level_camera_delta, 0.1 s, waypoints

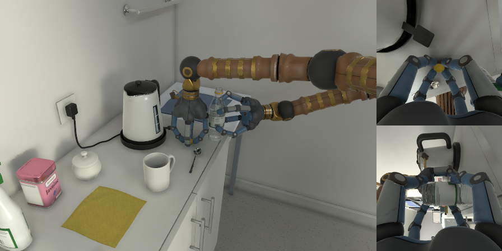R 127 517 948, -98 0 -19, 13 71 -69, 81, tips 0 -51 178, 52 -2 178, -2 50 178, -50 1 178. L 20 601 907, 0 100 0, 12 0 99, 25, tips 0 21 178, 22 0 178, 0 -23 179, -23 0 178. Camera 619, 1 51 86, 100 -3 0

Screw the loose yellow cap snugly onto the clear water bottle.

R500502500500500500486t500514496i484505495m504482494r521494493 L500447500500500500484t500475485i467500478m499536476r535499476
